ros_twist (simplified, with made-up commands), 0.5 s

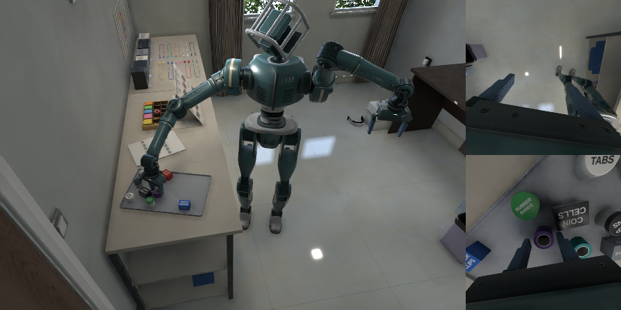R 474 -539 841, -1 0 -100, -38 -92 0, 51. L 313 475 1216, 0 0 -100, 0 -100 0, 110. Base. Camera 1370 -10 1984, -72 -11 -68, -15 99 0

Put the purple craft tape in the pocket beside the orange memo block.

right_twist: {linear: {x: 0.000, y: 0.000, z: -0.001}, angular: {x: 0.00, y: 0.00, z: 0.00}}
right_gripper: {position: 0.028}
left_twist: {linear: {x: 0.000, y: 0.000, z: 0.000}, angular: {x: 0.00, y: 0.00, z: 0.00}}
left_gripper: {position: 0.110}
cmd_vel: {linear: {x: 0.000, y: 0.000}, angular: {z: 0.000}}
